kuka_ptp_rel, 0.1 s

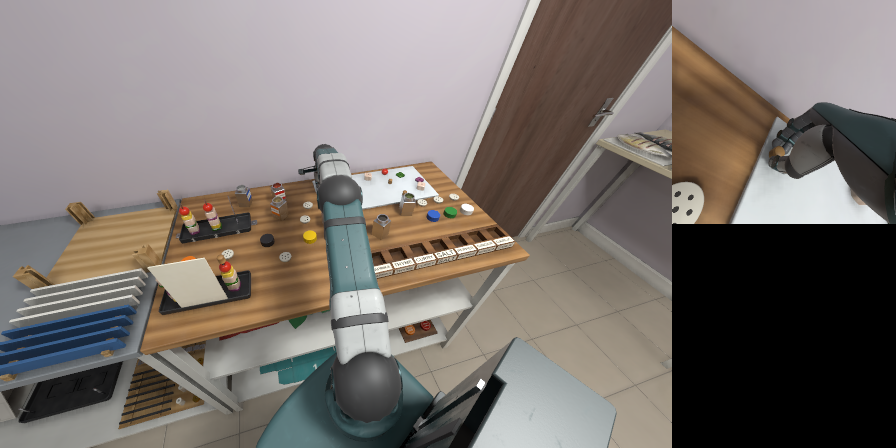R joints 34 60 50 33 0, 708 -423 888, 0 0 -100, 83 -56 0, 12, tips 15 32 124, 24 58 126, 6 59 125. Torso joints 565. Base. Head -42 44. Camera 1 118 1521, 54 -48 -69, -67 -74 0

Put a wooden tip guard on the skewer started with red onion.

PTP_REL {A1 0.00, A2 -0.05, A3 -0.06, A4 0.11, A5 0.00}
GRIP(0.0)
